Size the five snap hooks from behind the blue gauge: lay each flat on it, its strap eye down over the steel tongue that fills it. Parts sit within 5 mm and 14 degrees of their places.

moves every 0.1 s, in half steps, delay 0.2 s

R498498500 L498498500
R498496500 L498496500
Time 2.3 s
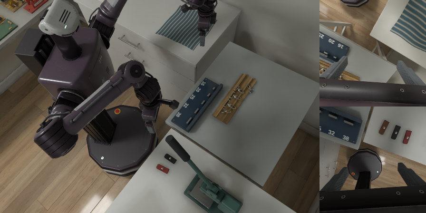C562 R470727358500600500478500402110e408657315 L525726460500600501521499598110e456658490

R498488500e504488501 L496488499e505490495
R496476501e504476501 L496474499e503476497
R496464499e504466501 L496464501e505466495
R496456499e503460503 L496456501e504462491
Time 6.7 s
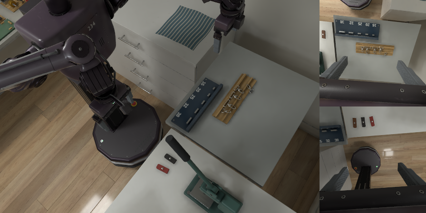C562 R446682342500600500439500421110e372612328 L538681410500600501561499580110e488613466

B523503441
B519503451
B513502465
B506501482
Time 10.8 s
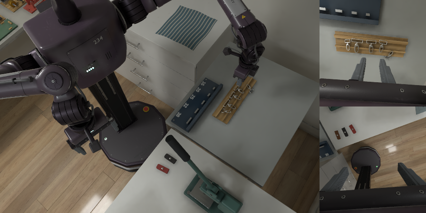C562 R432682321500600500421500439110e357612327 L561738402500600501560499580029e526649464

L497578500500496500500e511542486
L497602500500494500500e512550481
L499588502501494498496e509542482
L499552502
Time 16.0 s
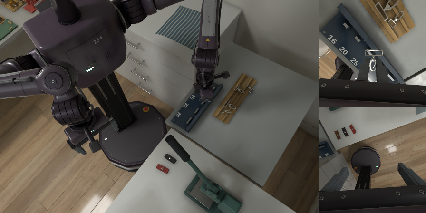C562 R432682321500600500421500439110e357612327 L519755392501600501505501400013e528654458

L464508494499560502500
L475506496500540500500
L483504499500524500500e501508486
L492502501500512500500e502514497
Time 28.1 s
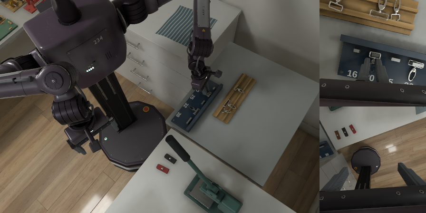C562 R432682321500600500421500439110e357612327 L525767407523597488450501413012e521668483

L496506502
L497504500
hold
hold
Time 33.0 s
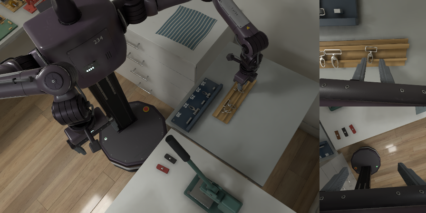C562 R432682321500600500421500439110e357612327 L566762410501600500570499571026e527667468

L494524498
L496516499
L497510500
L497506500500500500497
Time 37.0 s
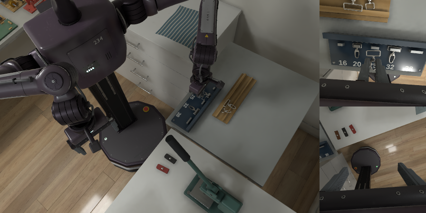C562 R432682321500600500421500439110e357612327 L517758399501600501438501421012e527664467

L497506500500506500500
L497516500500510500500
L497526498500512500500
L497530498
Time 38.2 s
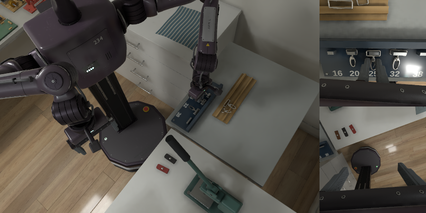C562 R432682321500600500421500439110e357612327 L517768399500600501432501427012e528666464

hold
L498500503
hold
L499500502500502500500
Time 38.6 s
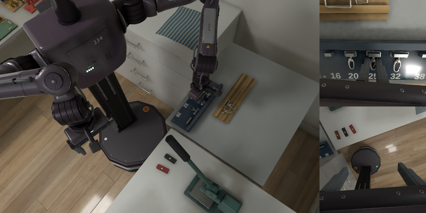C562 R432682321500600500421500439110e357612327 L517770399500600501432501427012e528667463

hold
hold
L499500502501500498517
hold
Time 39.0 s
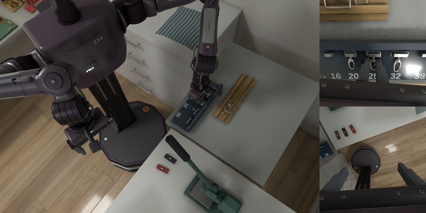C562 R432682321500600500421500439110e357612327 L517771399500600501432501427012e528667463

hold
hold
L497498500
hold
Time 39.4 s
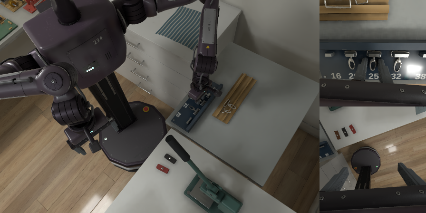C562 R432682321500600500421500439110e357612327 L517771399501600501432501427029e528667463

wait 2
L497494500
L497486500
L497468500
L499456502500498500500
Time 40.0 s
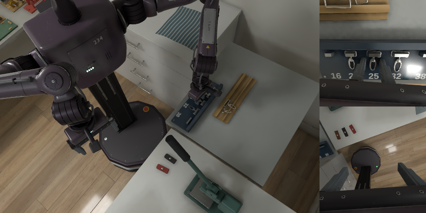C562 R432682321500600500421500439110e357612327 L517770399501600501431501427029e528667463

L502458501500490500500
L504466498500482500500
L511478496500466500500
L518490496500448500500
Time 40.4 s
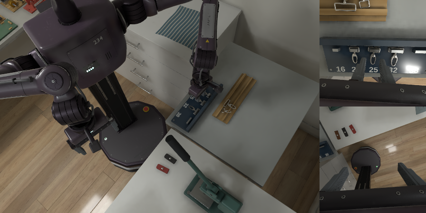C562 R432682321500600500421500439110e357612327 L517764399501600501433501426029e528665465

L527498495500428500500
L531500493500414500500e502498491
L533498493500408500500e503496490
L536496493498404499500e502500491
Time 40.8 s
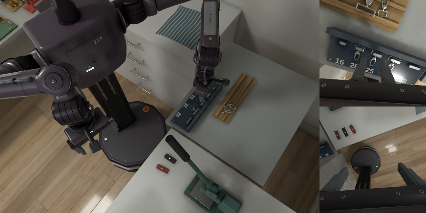C562 R432682321500600500421500439110e357612327 L521760398500600501460501408029e527665466

L536498493498402499500
L535500492500402500500
L535498492500402500500
L537496491501402498500
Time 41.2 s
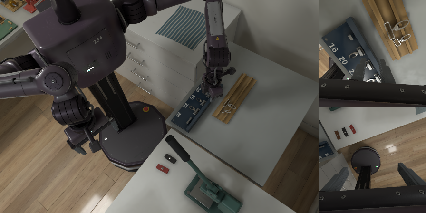C562 R432682321500600500421500439110e357612327 L530760396500600500540500408029e528665465

L536498493501402498500e504500482
L533498493498402499500e504500485
L535498492498402499500e505504484
L535498492500402500500e506506477
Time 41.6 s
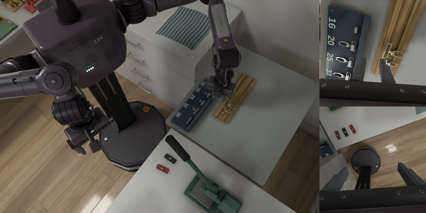C562 R432682321500600500421500439110e357612327 L538760394500600501588500453029e528666462

L533500493500404500500e504506478
L532502495500410500500
L528506494500424500500
L521508496498440499500
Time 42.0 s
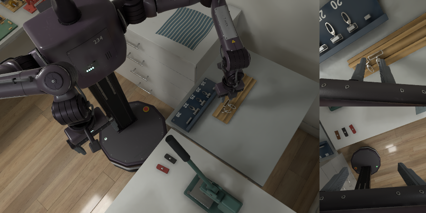C562 R432682321500600500421500439110e357612327 L547760392500600501594499535029e529667459

L512506497500458497500
L506504499500476500500
L501500498500490500500
hold
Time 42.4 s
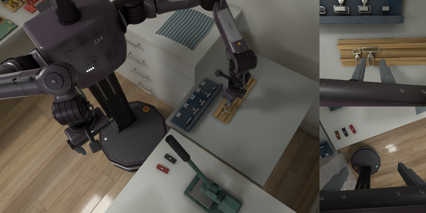C562 R432682321500600500421500439110e357612327 L552762391500600501569499572029e529669457

hold
hold
L497504500
L496510499
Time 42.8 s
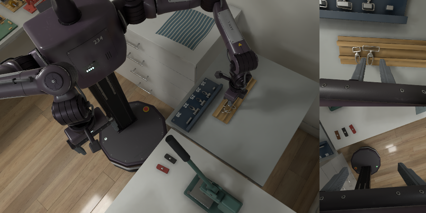C562 R432682321500600500421500439110e357612327 L553762390500600501564499577029e529669456

L492520497
L494528495500500500497
L495524496
L496516499
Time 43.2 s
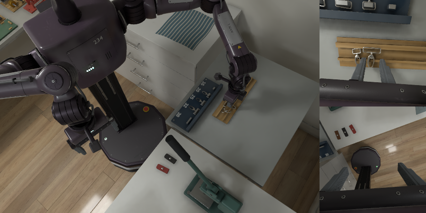C562 R432682321500600500421500439110e357612327 L552765390500600501564499577029e529670455

L497510500
L497506500498500499497
hold
L497500500500500500497
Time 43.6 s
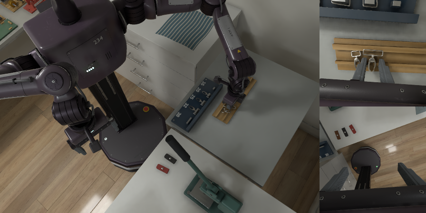C562 R432682321500600500421500439110e357612327 L552770389500600501564499577023e529672454

hold
L497498500500500500497
hold
L498498503501500498497
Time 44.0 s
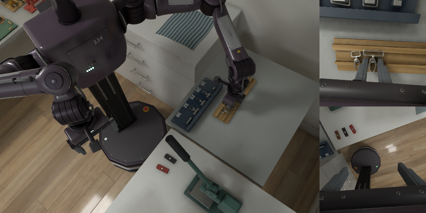C562 R432682321500600500421500439110e357612327 L552770389500600501564499577020e529672454

hold
L497498500500500500497
L497492500
L497480500500500500497
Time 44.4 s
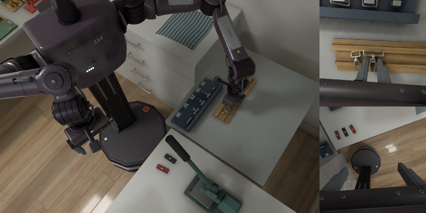C562 R432682321500600500421500439110e357612327 L552770390501600501564499577016e529672454

L497456500
L494438498500504500497e502474501
L488440499500512500500e500468503
L481450498500522500497e500466500
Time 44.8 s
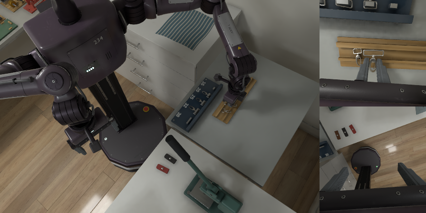C562 R432682321500600500421500439110e357612327 L552766389500600501564499577016e529670455

L471470495500542500500e499468494
L462488490500562500500e500476490
L450498489502580501500
L441498487502594501500
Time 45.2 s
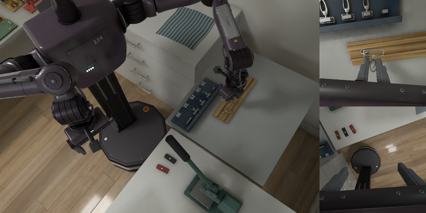C562 R432682321500600500421500439110e357612327 L548755388501600500581499558015e529663456

L436500488500600500500
L434500487500604500500e500488480
L436498485500604500500
L437496483500604500500
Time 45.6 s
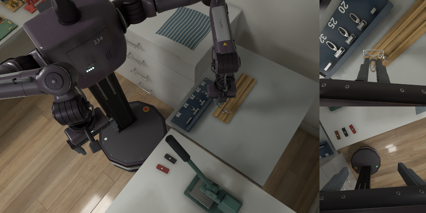C562 R432682321500600500421500439110e357612327 L537755386500600501600500499015e529661455

L436498485500604500500
L436500488500604500500e499488466
L436500488500604500500e499484466
L437500486500604500500e498488463
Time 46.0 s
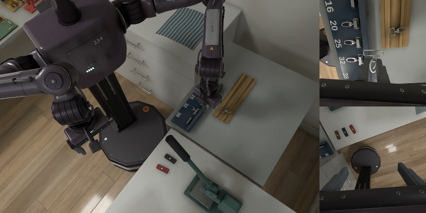C562 R432682321500600500421500439110e357612327 L521755382501600501561500421015e529659451

L437502486500602500500e498492463
L440504486499598502500e497498462
L447506489502586501500e497502462
L456506491500570500500
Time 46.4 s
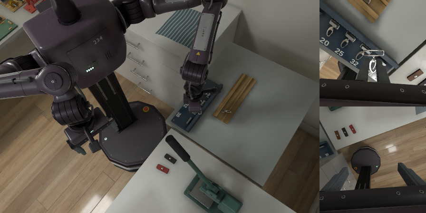C562 R432682321500600500421500439110e357612327 L508756379501600501485501401015e529656443

L469506494499550502500
L481506498499530502500
L490502500500514500500
hold
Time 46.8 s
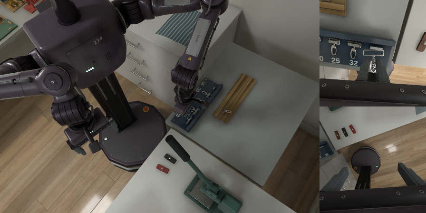C562 R432682321500600500421500439110e357612327 L500758377500600501441501419015e528656437

hold
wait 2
L499502502500502500500
L499506502500504500500
L497516500500506500500
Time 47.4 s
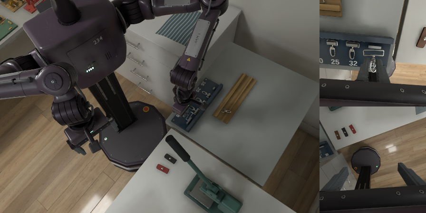C562 R432682321500600500421500439110e357612327 L499758377500600501438501421015e528656436

L498524499500508500500
L498528499
L499528502
L499520502
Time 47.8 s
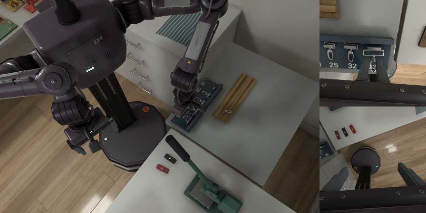C562 R432682321500600500421500439110e357612327 L499761376500600501435501424015e528658434

L498514503
L499512502
L499512502
L499512502
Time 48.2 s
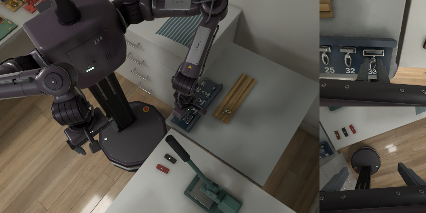C562 R432682321500600500421500439110e357612327 L499767376500600501434501425015e528661433

L499512502
L499508502
L499504502
hold
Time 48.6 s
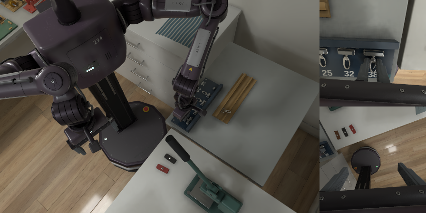C562 R432682321500600500421500439110e357612327 L499769376500600501434501425015e528662432

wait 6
L499500502500500500512
hold
hold
hold
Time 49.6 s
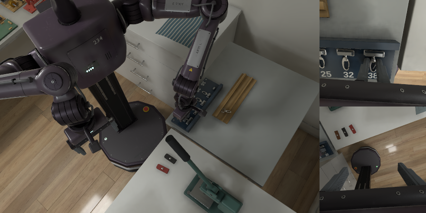C562 R432682321500600500421500439110e357612327 L499770376500600501434501425015e528663432

hold
L499498502
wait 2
L499494502
L499486502498500499503
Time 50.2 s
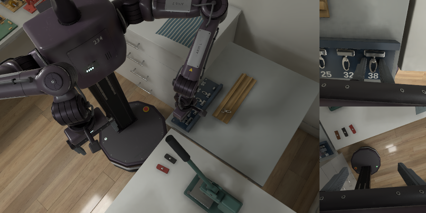C562 R432682321500600500421500439110e357612327 L499771376500600501434501425027e528663432

L499470502e499478502
L499458502500498500500e499472504
L502458501502492501495e499482507
L508466503502482501500
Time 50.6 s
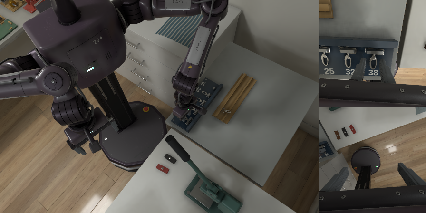C562 R432682321500600500421500439110e357612327 L499766376501600500434501424030e528660433

L518478504503464502500
L525492507506444505505
L534498509505426509500
L541500509504412511500
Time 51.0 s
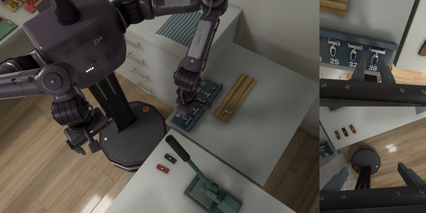C562 R432682321500600500421500439110e357612327 L502760377499600502452501412028e528658436

L547500511503402510500e505514542
L549498513501398511500e503512548
L548496510497396513500e501518560
L548498510494396511500e497516562
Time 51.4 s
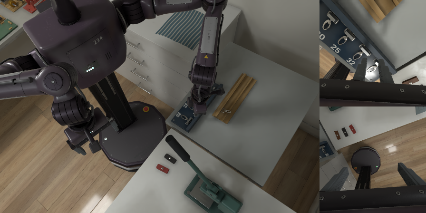C562 R432682321500600500421500439110e357612327 L512760379489599500520503402025e530661445

L549498513493398509500
L548498510491398508500
L547500511489398507500
L548498510486396504500
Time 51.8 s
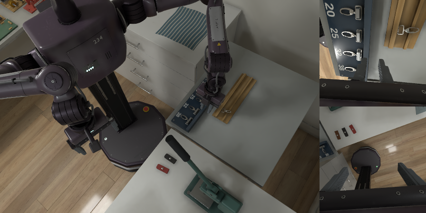C562 R432682321500600500421500439110e357612327 L523760381486598485584504446025e529664459

L548496510486396502500
L548498510486398499500
L544502509487402497500
L541504509488406496500e502500501
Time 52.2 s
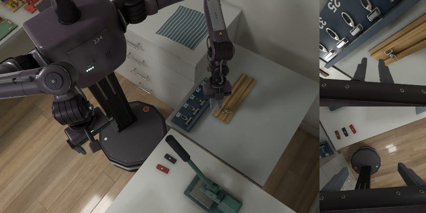C562 R432682321500600500421500439110e357612327 L533760383500596471599504513025e525668473

L535506507492420494500
L528508504492436494500
L518510504495456496500
L510506503498476496500
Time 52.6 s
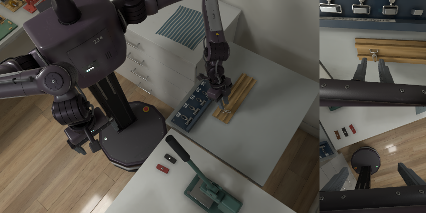C562 R432682321500600500421500439110e357612327 L544761385527592472563505578025e525668475

L503502502500488497500
hold
hold
hold
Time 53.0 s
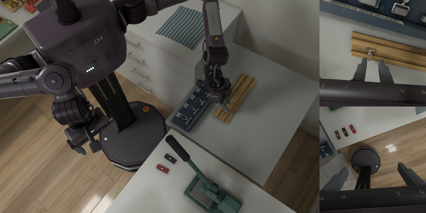C562 R432682321500600500421500439110e357612327 L546763385533591476548506587025e526669472

hold
hold
L496496499
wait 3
L498504499498500499500
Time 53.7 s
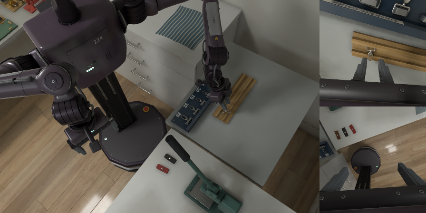C562 R432682321500600500421500439110e357612327 L546763385533591476548505587025e526669472

L498510496497500498500
L500518490495500493500
L503524487493498492497
L502524491
L502516494
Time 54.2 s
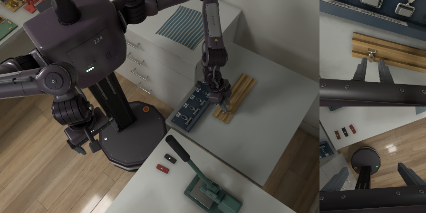C562 R432682321500600500421500439110e357612327 L546765384535590474548506587025e526670471

L502510497498500499497
L501504498
L498502499500500500497
hold
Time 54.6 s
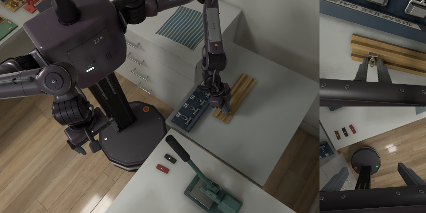C562 R432682321500600500421500439110e357612327 L547770382537589472548507588019e526672469

L497498500500500500497
hold
L499498502500500500497
hold
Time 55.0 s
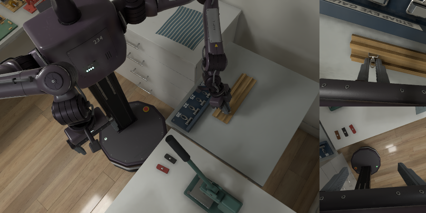C562 R432682321500600500421500439110e357612327 L548770382537589472548507588013e527672469

hold
L497496500
L497490500500500497497
L497480500
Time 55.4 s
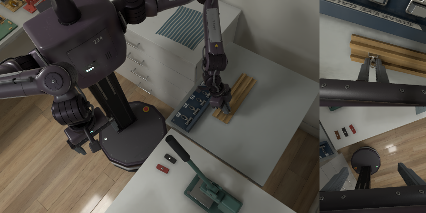C562 R432682321500600500421500439110e357612327 L548770382537589472548507587012e526672469

L497458500500500500500
L497438500502502501500
L495438503502510501497
L494450508502518501507
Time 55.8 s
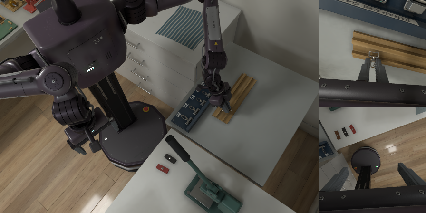C562 R432682321500600500421500439110e357612327 L548767382538588472548507587011e526671470

L492472514503536502507
L490488520505554504500
L486496527506572505500
L484498533509588505500
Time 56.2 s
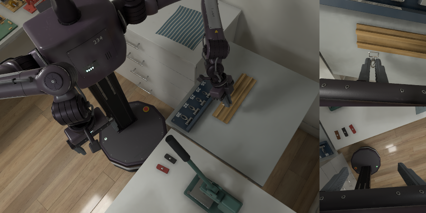C562 R432682321500600500421500439110e357612327 L547755383534589469557507582010e524668477

L482498536510596503507
L480498538513600500507
L479500537512602497507
Re504500501 L480500535511602496507e518492468
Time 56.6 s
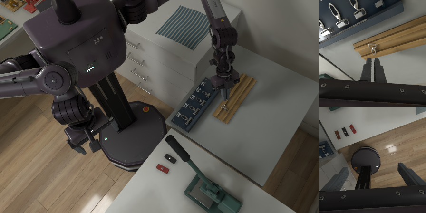C562 R432682321500600500421500439110e357612327 L544755390509592462593506536005e519668485

L480498538511602493507e521488463
L480496538509602492507
L478500538507602491490
L480498538506602489500
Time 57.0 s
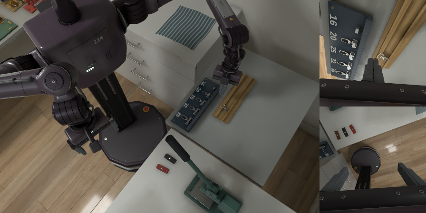C562 R432682321500600500421500439110e357612327 L540755399482595476587504451000e522666481

L480498538504602488500
L480500538501602488500
L482502536499600489500e500492497
L483504535497594490500e499490507
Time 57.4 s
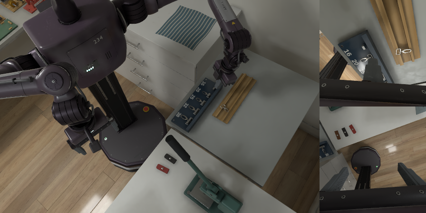C562 R432682321500600500421500439110e357612327 L536755407478598497527503404000e524665476

L484504530496580492500
L486506524497564495500
L490506515497542495500
L494506508498524496500
